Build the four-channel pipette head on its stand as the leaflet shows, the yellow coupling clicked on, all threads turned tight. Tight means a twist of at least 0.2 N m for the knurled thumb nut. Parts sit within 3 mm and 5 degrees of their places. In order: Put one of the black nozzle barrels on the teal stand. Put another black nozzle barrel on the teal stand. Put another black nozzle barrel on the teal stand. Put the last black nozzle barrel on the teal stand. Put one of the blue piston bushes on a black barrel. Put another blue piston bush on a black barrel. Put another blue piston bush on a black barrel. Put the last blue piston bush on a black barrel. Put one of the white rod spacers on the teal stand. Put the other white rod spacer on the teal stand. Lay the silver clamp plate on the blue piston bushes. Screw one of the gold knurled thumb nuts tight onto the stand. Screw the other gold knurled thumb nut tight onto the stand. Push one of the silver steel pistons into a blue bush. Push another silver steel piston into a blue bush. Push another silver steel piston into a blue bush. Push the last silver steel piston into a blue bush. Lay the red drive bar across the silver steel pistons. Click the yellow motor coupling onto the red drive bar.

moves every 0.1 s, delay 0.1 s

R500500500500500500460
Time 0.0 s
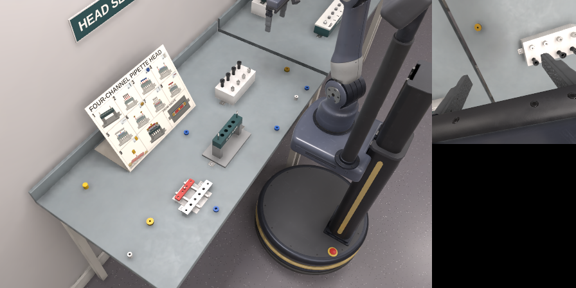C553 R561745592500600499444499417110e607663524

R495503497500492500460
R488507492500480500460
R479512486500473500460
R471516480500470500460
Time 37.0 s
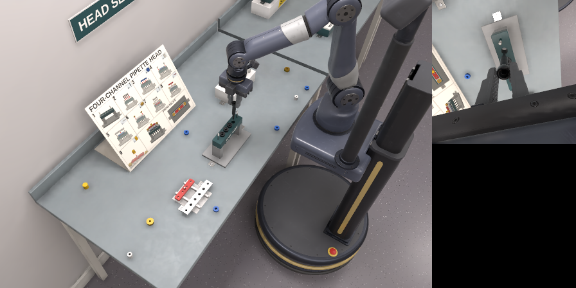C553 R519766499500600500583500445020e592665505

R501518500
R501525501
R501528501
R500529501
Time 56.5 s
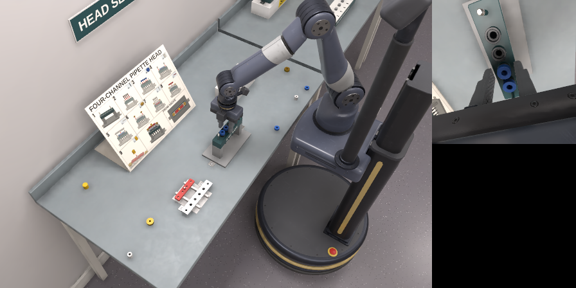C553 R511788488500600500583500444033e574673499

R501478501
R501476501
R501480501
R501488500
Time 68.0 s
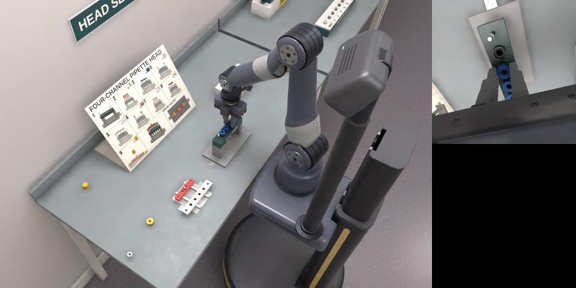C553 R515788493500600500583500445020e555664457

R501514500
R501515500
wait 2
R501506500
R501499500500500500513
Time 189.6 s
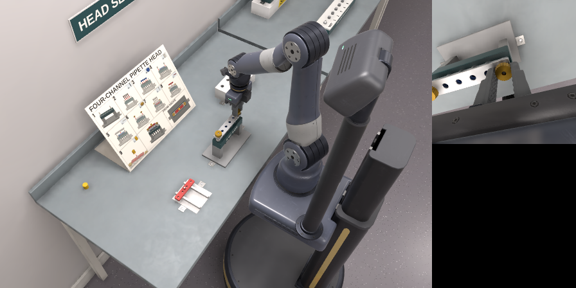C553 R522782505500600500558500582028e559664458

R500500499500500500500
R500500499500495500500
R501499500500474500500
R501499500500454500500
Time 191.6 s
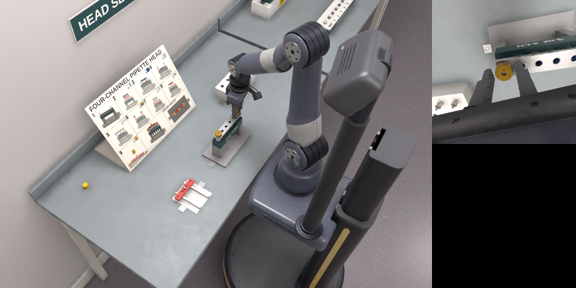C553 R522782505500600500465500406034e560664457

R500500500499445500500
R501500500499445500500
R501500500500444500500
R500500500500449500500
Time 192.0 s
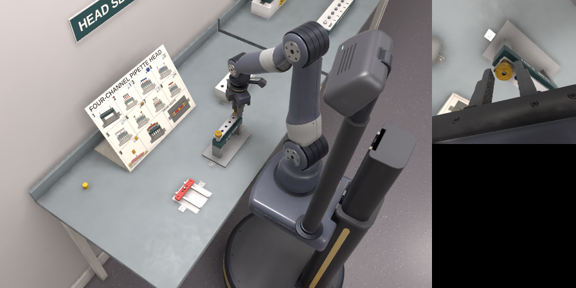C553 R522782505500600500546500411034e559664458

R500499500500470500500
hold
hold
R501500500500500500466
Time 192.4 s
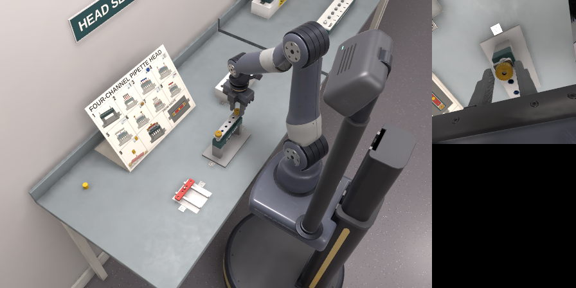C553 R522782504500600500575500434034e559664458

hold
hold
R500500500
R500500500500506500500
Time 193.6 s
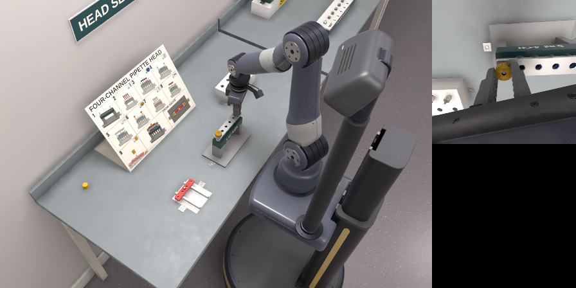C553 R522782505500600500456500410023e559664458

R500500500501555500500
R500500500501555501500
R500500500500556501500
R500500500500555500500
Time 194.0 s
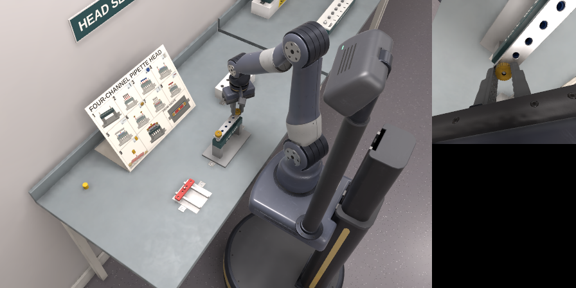C553 R522782505500600500404500472023e559664458

R500500500500556500500
R500500500500555501500
R500500500501555501500
R500500500501556501500
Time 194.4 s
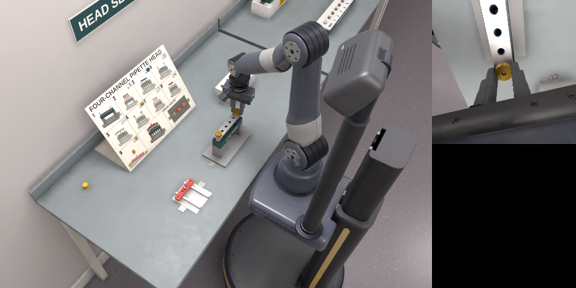C553 R522782505500600500415501553023e559664458

R500500500501556501500
R500500500500555501500
R500500500501555501500
R500500500501556500500
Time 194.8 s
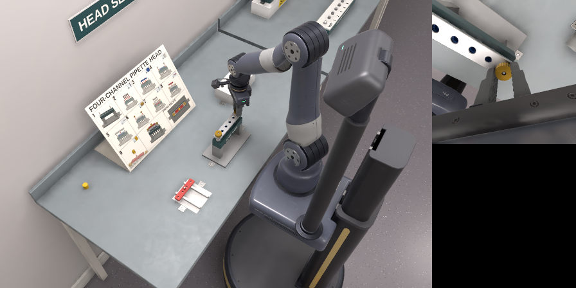C553 R522782504500600500482500598023e559664458

R500500500501556500500
R500500500501550500500
R500500500501530500500
hold
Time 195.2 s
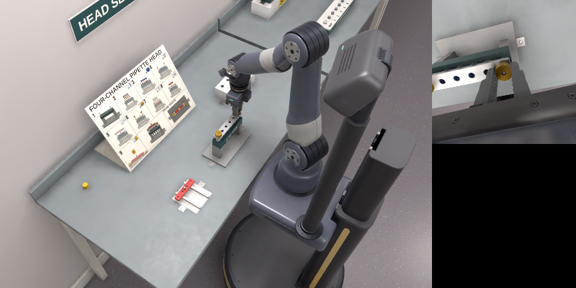C553 R522783504500600500555500584023e559664458

hold
R500500500500500500511
hold
hold
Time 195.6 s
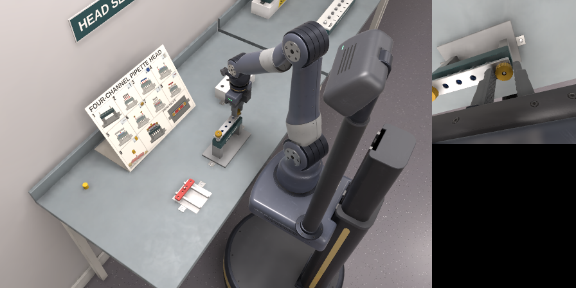C553 R522783504500600499558500582033e559664458

hold
hold
R500500500500486500500
R500500500500465500500
R501499501500452500500
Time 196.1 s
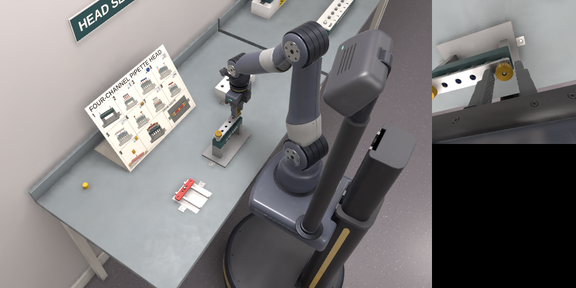C553 R522783504500600500551500586034e559664458

R501499500500448500500
R500500500500449500500
R500500500500448500500
R501500500500448500500
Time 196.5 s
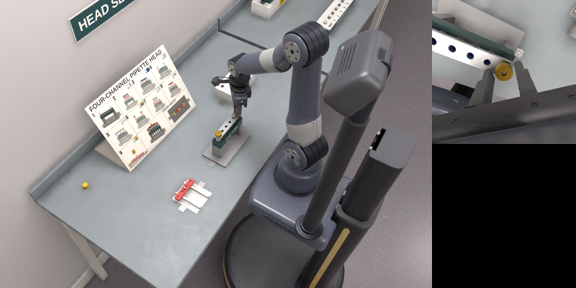C553 R522783505500600500479500598034e559664458

R501500500500448500500
R500500500500448500500
R500499500500448499500
R500499500500448499500
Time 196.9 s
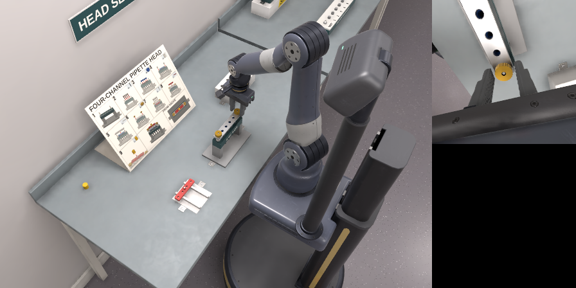C553 R522783505500600500416500554034e559664458

R501500500500448500500
R501500500499462500500
R501500500500483500500
R500500500500496500500
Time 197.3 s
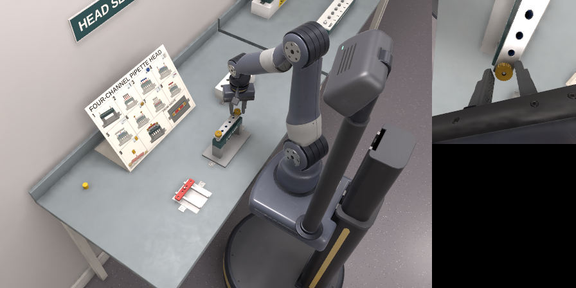C553 R522783504500600500401500487034e559664458

R500500500500500500466
hold
R501500500500500500500
hold
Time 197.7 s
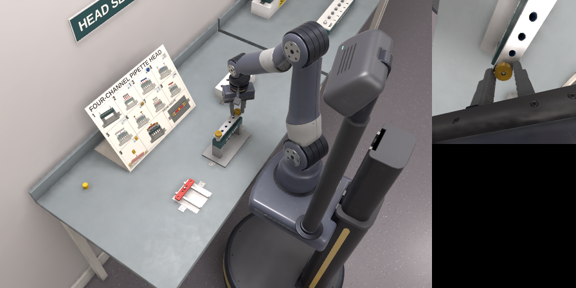C553 R522783505500600500401500483025e559664458

R500499500
R500499500500515500500
R500499500500537500500
R500499500500543500500
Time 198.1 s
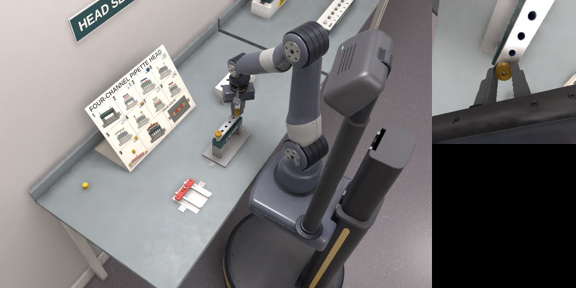C553 R522783505500600500400500492023e559664458

R500499500500537500500
R500499500500530500500
R500499500500528500500
R500499500500528501500
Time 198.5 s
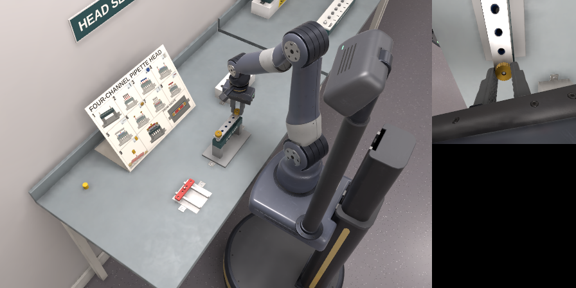C553 R522783505500600500411500546023e559664458

R500499500500528501500
R500499500501527500500
R500499500501527500500
R500499500500523501500
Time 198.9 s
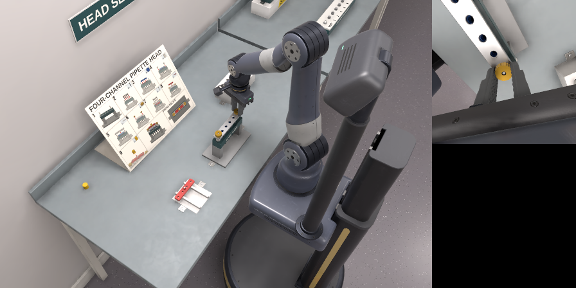C553 R522783505500600500438500578023e559664458

R500500500500498500500
hold
hold
hold
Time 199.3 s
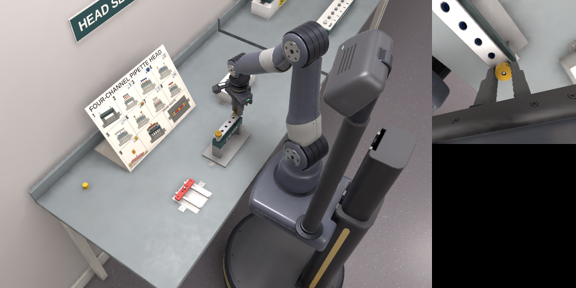C553 R522783505501600500445500584023e559664458

hold
R500500500500506500500
R500500500500513500500
R500500500500511500500
hold
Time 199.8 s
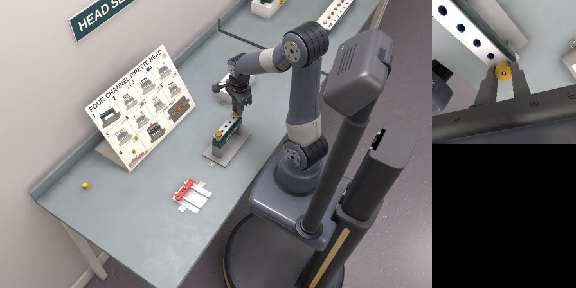C553 R522783505501600500452500588023e559664458

R500500500500502500500
hold
R500500500500501500515
hold
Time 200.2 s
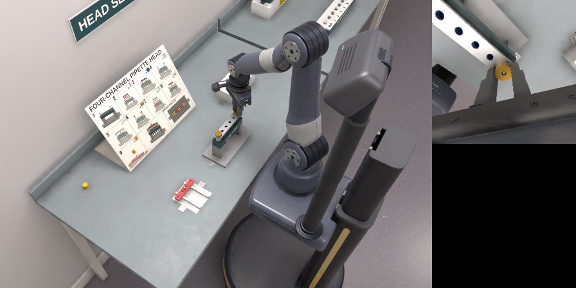C553 R522783505501600500456501590023e559664458

hold
hold
R501499500
R501495500
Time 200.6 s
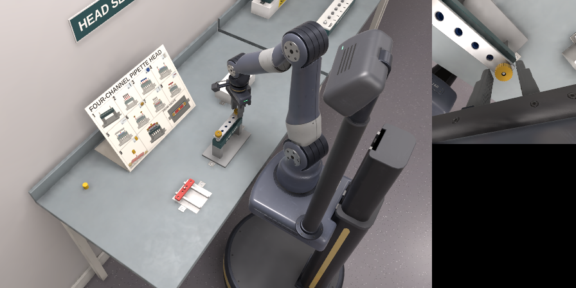C553 R522783505501600500456501590038e559664458

R501491501
R500489504
R500489508500497500494
R500492514500482500500
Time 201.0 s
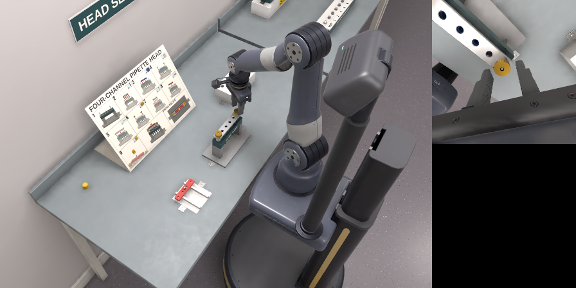C553 R522779506501600500456501590036e560663457

R500496518500465500500
R499499521500457500500
R499501520500456500500
R500501520500456500500
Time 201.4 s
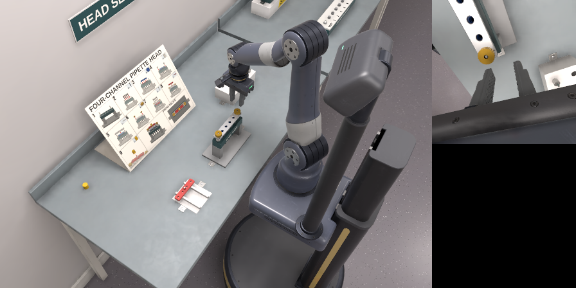C553 R522778514500600500417500556032e559664460

R500501520500456500500
R500501520500456499500
R499502519500457499500
R499503519500456500500
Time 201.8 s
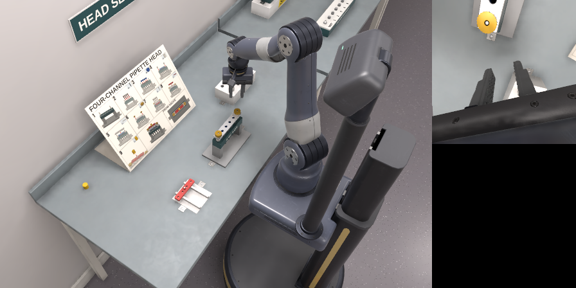C553 R521778522501600500400501494032e557666466

R500503520500455500500
R500503520500456500500
R499503519500456500500
R500504519500456500500
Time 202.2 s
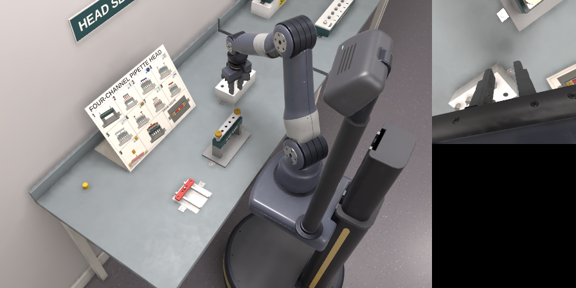C553 R521780531500600500426500433032e555669472

R500504519500456500500
R499505519500456500500
R499505519500456499500
R500505518500456499500
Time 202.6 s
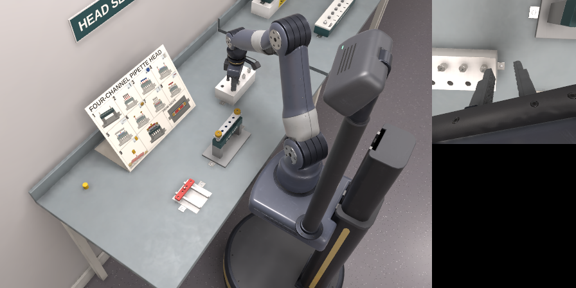C553 R521782540500600500483500401032e553672479

R500506518500456500500
R500507518500456500500
R500508518500456500500
R500508515500455500500
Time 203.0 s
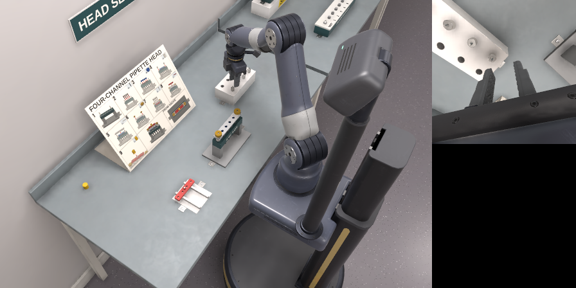C553 R520785548500600500547500412032e551676485

R500508512500459500500
R500508507501475500500
R500506504501491500500
R500503501
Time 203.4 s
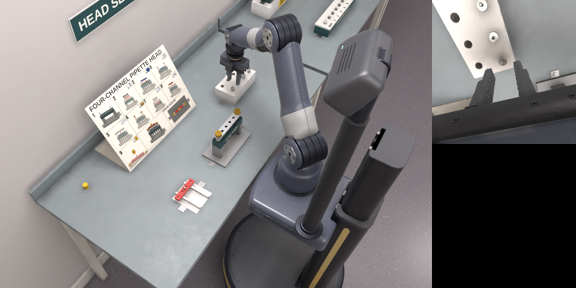C553 R520789552500600500582500443032e550680490

hold
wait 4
R501499498
hold
hold
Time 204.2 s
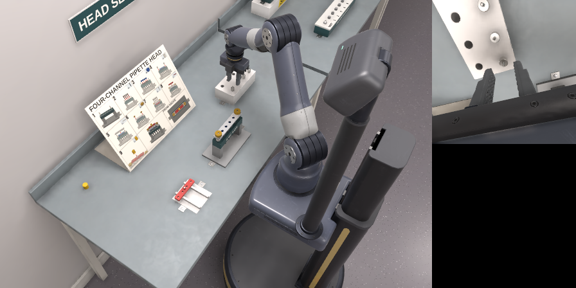C553 R520789553500600500583500444032e549680490

hold
R499509500
R498518500
R498521500
R499518500
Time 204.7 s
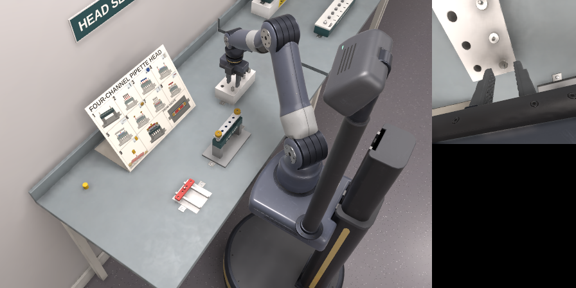C553 R520793553500600500583500444032e548682492

R500514500
R501509499
R501504499
hold
